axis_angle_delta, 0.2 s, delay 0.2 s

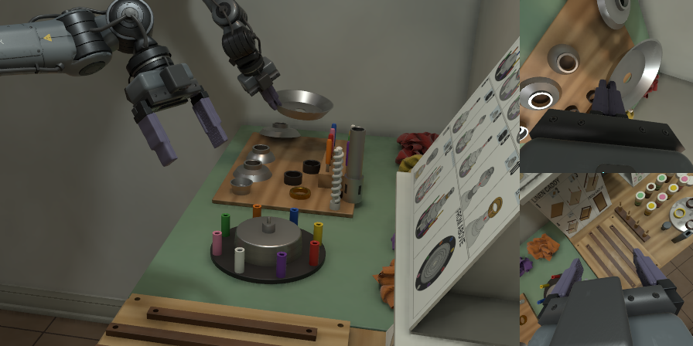R 371 -335 1197, 56 -32 -77, -50 -87 0, 94. L 359 495 1013, 40 38 -83, 71 45 55, 5. Camera 635 -1253 1561, -16 91 -39, 98 19 2

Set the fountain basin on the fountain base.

right position: 0.0 0.0 0.0; rotation: -0.88 -0.25 -0.41 0.1
left position: -2.4 -11.9 3.4; rotation: -0.07 -0.02 -1.00 34.8; gripper: 0.0
